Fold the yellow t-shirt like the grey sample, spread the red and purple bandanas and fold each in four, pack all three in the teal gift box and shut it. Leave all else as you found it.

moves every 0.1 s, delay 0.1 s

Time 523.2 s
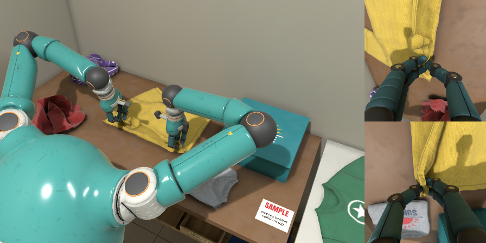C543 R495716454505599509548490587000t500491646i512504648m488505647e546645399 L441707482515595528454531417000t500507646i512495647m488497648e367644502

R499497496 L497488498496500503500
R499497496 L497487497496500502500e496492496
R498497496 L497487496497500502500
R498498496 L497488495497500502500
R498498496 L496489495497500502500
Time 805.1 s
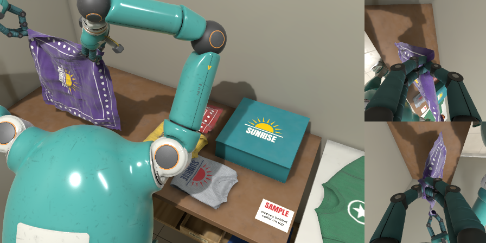C543 R438624457478582553447536423000t500495647i512507648m488505647e516607444 L372624492531581550561443555000t500507645i512497646m488498647e311638452

R495499490e493500503 L495498493502502500500e498505499
R495500492501500501500e493499502 L496499494502501500500
R496500493e494499502 L497499494502501500500
R498500495
L499500499
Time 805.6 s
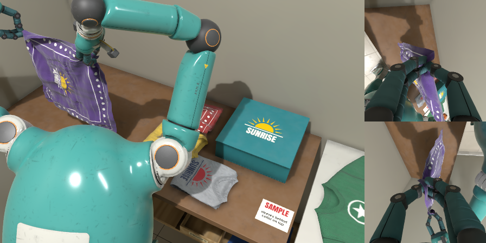C543 R436624452477581554447536423000t500495647i512507648m488505647e512606445 L370623488532579552562441551000t500507645i512497646m488498647e309639450

hold
hold
hold
hold
hold
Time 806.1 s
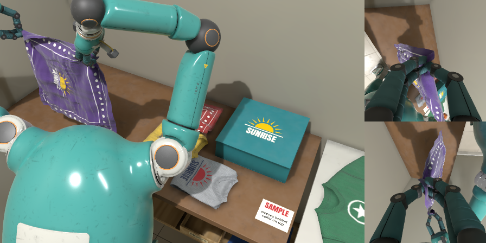C543 R436624452477581554447536423000t500495647i512507648m488505647e512606445 L369624488532579552562441551000t500507645i512497646m488498647e309640450

hold
hold
hold
hold
hold
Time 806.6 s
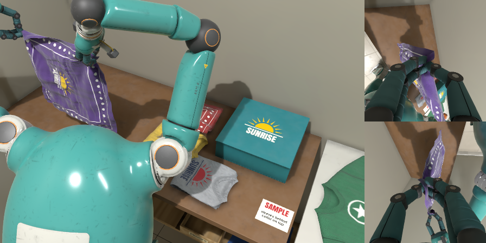C543 R436624452477581554447536423000t500495647i512507648m488505647e512606445 L369624488532579552562441551000t500507645i512497646m488498647e309640450

hold
hold
hold
hold
hold
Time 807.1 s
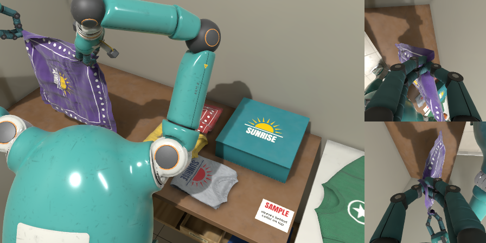C543 R436624452477581554447536423000t500495647i512507648m488505647e512606445 L369624488532579552562441551000t500507645i512497646m488498647e309640450

hold
hold
R497504495499500500500 L496504495499500500500
R494507489498500499500 L492508490498500501500
R493509487e490499503 L491509488498500501500
R494510488499500499500e490501505 L492510490498500501500
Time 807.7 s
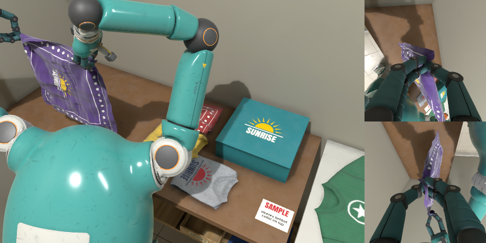C543 R434626449478582552447535422000t500495647i512507648m488505647e511606445 L367626485532580551563442552000t500507645i512497646m488498647e308641448

R495512492498500499500e493501504 L493511493497500501500
R496512494497500500500 L494512494497500502500
R498513496497500500500 L496513497497500502500
R500514499497499499500 L498514500497500501500
R501515502496499498500 L499516503497500502500
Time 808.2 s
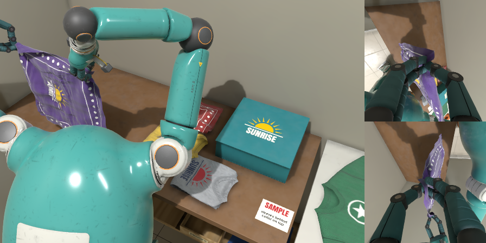C543 R432632445478584549448533421000t500495647i512507648m488505647e508606447 L364632482530583547564446555000t500507645i512497646m488498647e305644444

R502517503495500498500 L499517505497500502500
R502517505495500499500 L501517506497500502500
R503516507495500499500 L502516507497500501500
R505516510495500499500 L504516510497500501500
R507514513496500499500 L506515514497500502500
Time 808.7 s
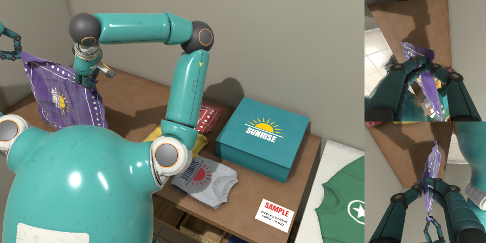C543 R433642448481589541449527418000t500495647i512507648m488505647e508611452 L365642485527587542565451558000t500507645i512497646m488498647e303647441

R510513518496500499500 L509513519497500502500
R512513522496500499500e515516509 L512513522498501501500
R513514524496500498500e516517509 L513514524498500501500
R513515524496500498500e515518509 L513515524498500501500
R513517524496500499500 L512516523498500502500
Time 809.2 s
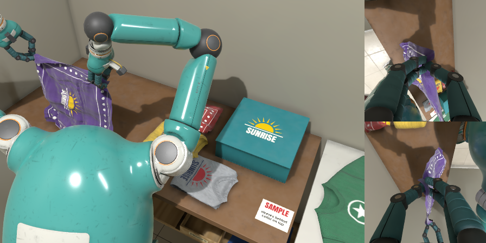C543 R439650458483593534450521416000t500495647i512507648m488505647e515620458 L370650496525589537567456560000t500507645i512497646m488498647e305646446

R512518523496500499500 L512519522498500502500
R512520522496500498500 L513520522498500502500
R512521522496500498500 L512522522498500502500
R512523523496499498500 L512523523498500502500
R512524523496500498500 L512524523498500502500
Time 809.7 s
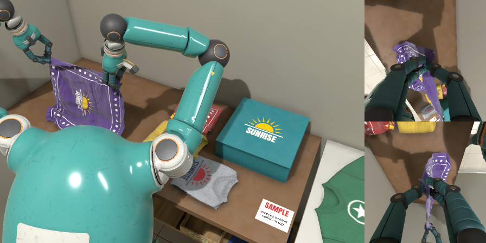C543 R446661471486595526451516414000t500495647i512507648m488505647e522631463 L377661509521592533569462562000t500507645i512497646m488498647e309646455

R513524523496500498500 L513525523
R513525523496500499500e512518503 L513525523499500501500
R512525523496500499500 L513525523498500502500
R512525523496500498500 L513525523498499502500
R512526524496500498500 L513526523498499502500
